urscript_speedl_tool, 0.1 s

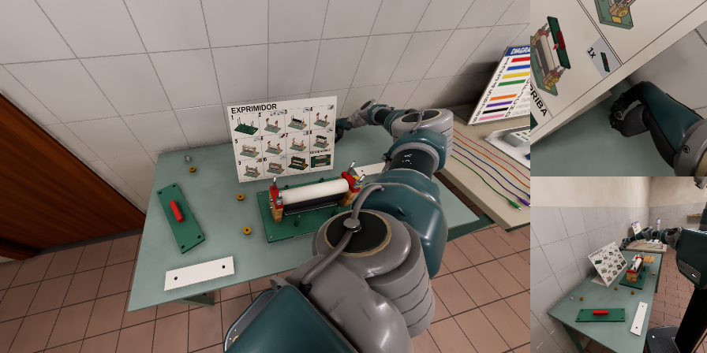R 318 563 666, 0 100 0, -61 0 79, 10, tips 15 32 124, 24 55 126, 6 59 126, -10 40 61, -21 39 55. Base. Head -43 52. Camera 608, 0 79 62, 100 0 0

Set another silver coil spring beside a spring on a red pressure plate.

speedl(in_tool([-0.006, 0.002, 0.000, 0.00, 0.00, 0.00]), a=5)
rq_move(255)
set_thumb([0.000, 0.000, 0.000])
set_index([0.000, 0.000, 0.000])
set_middle([0.000, 0.000, 0.000])
set_ring([0.000, 0.000, 0.000])
set_little([0.000, 0.000, 0.000])
set_base([0.000, 0.000, 0.00])
set_head([0.00, 0.00])
